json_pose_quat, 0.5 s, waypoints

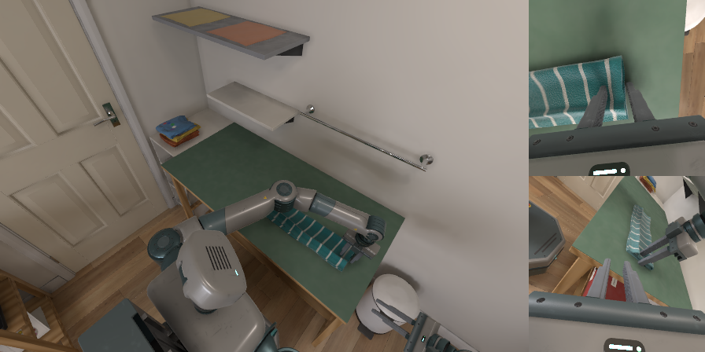R 456 -377 76, 16 87 -47, 85 12 51, 26. L 592 -205 16, 0 9 -100, -1 -100 -9, 40. Base. Camera 7 -215 995, 52 44 -73, 66 -75 2
{"right": {"position": [0.456, -0.377, 0.076], "rotation": [0.195, -0.464, -0.721, -0.477], "gripper": 0.026}, "left": {"position": [0.592, -0.205, 0.016], "rotation": [0.044, -0.999, 0.003, 0.002], "gripper": 0.040}, "base": [0.000, 0.000, 0.000]}

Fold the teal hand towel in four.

{"right": {"position": [0.456, -0.377, 0.075]}, "left": {"position": [0.592, -0.198, 0.013], "rotation": [0.057, -0.998, 0.003, 0.001], "gripper": 0.027}}
